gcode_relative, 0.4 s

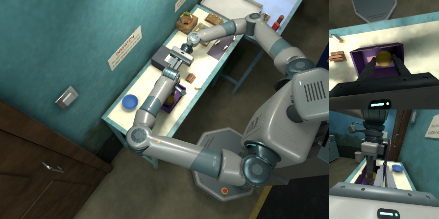R 603 -35 986, 3 98 -20, 100 -3 0, 7. L 548 30 897, -1 0 -100, 4 100 0, 61. Base. Camera 312 482 2083, 17 -30 -94, -84 -54 2

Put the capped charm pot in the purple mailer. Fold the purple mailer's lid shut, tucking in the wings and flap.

T1 G91 G1 X0.0 Y0.4 Z0.0 A0.0 B0.0 C0.0 S7.1
T2 G91 G1 X0.4 Y0.0 Z5.0 A0.2 B0.0 C0.0 S75.8
